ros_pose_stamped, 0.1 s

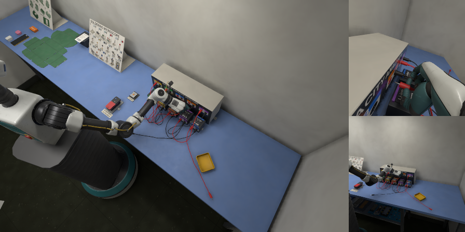R 438 -675 121, 28 -38 -88, -35 -89 28, 2, tips 18 35 106, 19 57 107, 6 46 62, -10 43 56, -22 42 51. Base. Camera -210 -829 1207, 46 17 -87, 30 -95 -3
pose: {position: {x: 0.4375, y: -0.6754, z: 0.1207}, orientation: {x: 0.958, y: -0.153, z: 0.172, w: 0.172}}
gripper: {position: 0.0016}
thumb: {thumb_x: 0.0179, thumb_y: 0.0347, thumb_z: 0.1056}
index: {index_x: 0.0185, index_y: 0.0568, index_z: 0.1074}
middle: {middle_x: 0.0062, middle_y: 0.0458, middle_z: 0.0617}
ring: {ring_x: -0.0100, ring_y: 0.0433, ring_z: 0.0557}
little: {little_x: -0.0221, little_y: 0.0419, little_z: 0.0508}
base: {forward: 0.0000, left: 0.0000, turn_left: 0.000}

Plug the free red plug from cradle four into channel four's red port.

pose: {position: {x: 0.4424, y: -0.6794, z: 0.1205}, orientation: {x: 0.964, y: -0.144, z: 0.145, w: 0.167}}
gripper: {position: 0.0000}
thumb: {thumb_x: 0.0186, thumb_y: 0.0410, thumb_z: 0.1026}
index: {index_x: 0.0196, index_y: 0.0505, index_z: 0.1042}
middle: {middle_x: 0.0063, middle_y: 0.0458, middle_z: 0.0617}
ring: {ring_x: -0.0101, ring_y: 0.0435, ring_z: 0.0555}
little: {little_x: -0.0215, little_y: 0.0415, little_z: 0.0512}
base: {forward: 0.0001, left: 0.0000, turn_left: 0.000}
